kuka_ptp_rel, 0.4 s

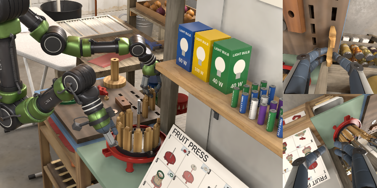R joints 58 -6 137 0 -100 -127, 330 -478 1031, 48 22 -85, 13 94 31, 22, tips 0 -20 145, 12 19 147, -12 19 146. L joints -21 37 55 -9 -54 -149, 709 -33 900, -2 -18 -98, 100 5 -3, 8, tips 0 12 145, 12 -13 146, -12 -13 146. Torso joints 681. Base. Camera -115 -1528 1773, 41 79 -46, 90 -44 3

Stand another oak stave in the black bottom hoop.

R: GRIP(21.5)
L: PTP_REL {A1 -0.41, A2 0.20, A3 12.04, A4 0.93, A5 -12.62, A6 -1.65}
L: GRIP(0.0)
L: SET_thumb({thumb_x 0.0, thumb_y -2.7, thumb_z -0.7})
L: SET_index({index_x 0.0, index_y 3.0, index_z -1.4})
L: SET_middle({middle_x 0.0, middle_y 3.9, middle_z -1.5})
